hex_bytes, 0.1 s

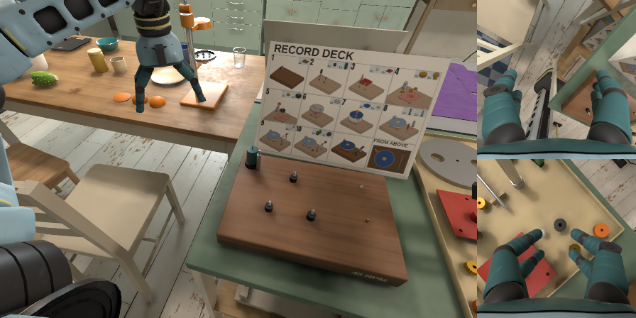R 498 422 182, 29 85 -43, -82 -1 -57, 40, tips 19 -28 131, 19 28 131, -19 28 131, -19 -28 131. L -151 277 460, -1 100 0, 95 1 32, 112, tips 19 66 131, 19 -66 131, -19 -66 131, -19 66 131. Base. Camera 492, 0 72 70, 100 0 0

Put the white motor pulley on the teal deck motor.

8477A88307207EB979A438008008008008008008008008008008008007FD8047FE800800800000800800800800800800800800800800800800800800800
